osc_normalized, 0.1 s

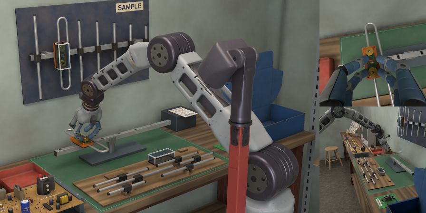R 1102 83 128, 50 -7 -86, -16 -99 -1, 16, tips 18 -16 146, 18 16 146, -18 18 147, -18 -17 147. Base. Camera -452 968 806, 74 -60 -31, -63 -78 0

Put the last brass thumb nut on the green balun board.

[-0.003, -0.010, 0.001, 0.002, 0.006, -0.234, 0.75, 0.000, 0.000, 0.000, 0.000, 0.000, 0.000, 0.000, 0.000, 0.000, 0.000, 0.000, 0.000, 0.000, 0.000, 0.000]
